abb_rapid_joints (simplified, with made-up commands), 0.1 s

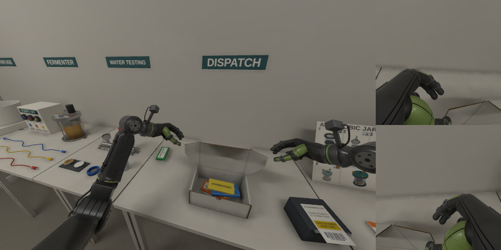R joints 90 61 -83 96 92 -40 60, 587 -199 1020, 11 73 -67, 99 -15 0, 39, tips 15 20 124, 24 74 125, 6 74 125, -10 40 66, -22 39 59. L joints 48 28 -6 96 57 -84 46, 590 196 1018, 11 -73 -67, -99 -15 0, 39, tips 15 -20 125, 24 -74 126, 6 -74 126, -10 -40 66, -21 -39 60. Torso joints 344. Base. Camera 111 24 1343, 87 24 -44, 27 -96 0
T_ROB_R: MoveAbsJ [90.3,61.2,-83.1,96.5,91.9,-39.5,60.3], v10, fine, tool0;
T_ROB_R: g_MoveTo 39.1;
T_ROB_R: Set_thumb [14.9,19.7,124.1];
T_ROB_R: Set_index [24.1,73.6,125.1];
T_ROB_R: Set_middle [6.4,74.0,124.8];
T_ROB_R: Set_ring [-9.6,40.0,65.6];
T_ROB_R: Set_little [-21.5,39.3,59.2];
T_ROB_L: MoveAbsJ [47.6,28.0,-6.1,96.1,56.7,-84.1,46.3], v10, fine, tool0;
T_ROB_L: g_MoveTo 39.4;
T_ROB_L: Set_thumb [15.0,-19.7,124.6];
T_ROB_L: Set_index [23.6,-74.4,125.8];
T_ROB_L: Set_middle [6.1,-73.8,125.6];
T_ROB_L: Set_ring [-9.8,-40.2,65.9];
T_ROB_L: Set_little [-21.3,-39.2,59.6];
Set_torso [343.5];
Set_base [0.0,0.0,0.0];

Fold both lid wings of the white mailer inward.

T_ROB_R: MoveAbsJ [90.1,60.8,-83.4,96.6,91.0,-39.0,61.2], v20, fine, tool0;
T_ROB_R: g_MoveTo 37.6;
T_ROB_R: Set_thumb [15.0,22.1,124.1];
T_ROB_R: Set_index [24.0,73.2,125.1];
T_ROB_R: Set_middle [6.3,73.5,124.7];
T_ROB_R: Set_ring [-9.6,40.0,65.7];
T_ROB_R: Set_little [-21.4,39.2,59.3];
T_ROB_L: MoveAbsJ [47.3,27.7,-6.5,96.1,56.2,-83.7,46.5], v20, fine, tool0;
T_ROB_L: g_MoveTo 34.7;
T_ROB_L: Set_thumb [15.0,-23.7,124.1];
T_ROB_L: Set_index [23.6,-71.4,125.3];
T_ROB_L: Set_middle [6.1,-71.8,125.1];
T_ROB_L: Set_ring [-9.7,-40.3,65.6];
T_ROB_L: Set_little [-20.7,-39.3,59.7];
